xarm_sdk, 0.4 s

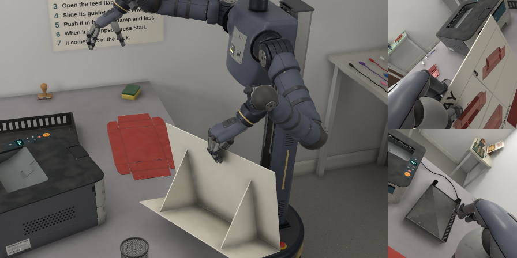R 604 -87 415, 0 0 -100, 100 0 0, 96, tips 15 -12 123, 21 106 124, 4 106 125, -13 107 122, -28 104 102. L 399 568 311, 5 -1 -100, -99 16 -5, 0, tips 21 -44 122, 19 -56 125, 3 -45 123, -12 -47 119, -27 -60 108. Base. Camera 894 1785 1176, -28 -81 -51, -95 31 3
right.set_servo_cartesian([604.4, -86.7, 414.9, -179.9, 0.0, 90.0])
right.set_gripper_position(850)
right.move_thumb(14.9, -12.1, 123.1)
right.move_index(21.1, 105.6, 124.2)
right.move_middle(3.9, 106.3, 125.3)
right.move_ring(-12.5, 106.7, 121.6)
right.move_little(-28.1, 104.4, 102.2)
left.set_servo_cartesian([399.3, 568.1, 310.5, -176.9, -0.2, -99.4])
left.set_gripper_position(0)
left.move_thumb(21.1, -43.6, 122.1)
left.move_index(19.3, -56.2, 125.3)
left.move_middle(3.4, -45.4, 122.7)
left.move_ring(-11.6, -46.7, 119.5)
left.move_little(-27.4, -60.1, 108.3)
base.move(0.0, 0.0, 0.0)

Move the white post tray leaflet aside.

right.set_servo_cartesian([604.3, -87.5, 414.9, -179.9, 0.0, 90.0])
left.set_servo_cartesian([388.2, 638.1, 312.4, -177.0, 0.3, -108.0])
left.move_thumb(11.7, -71.7, 106.1)
left.move_index(19.3, -33.2, 114.3)
left.move_middle(4.7, -36.9, 117.2)
left.move_ring(-11.6, -46.6, 119.4)
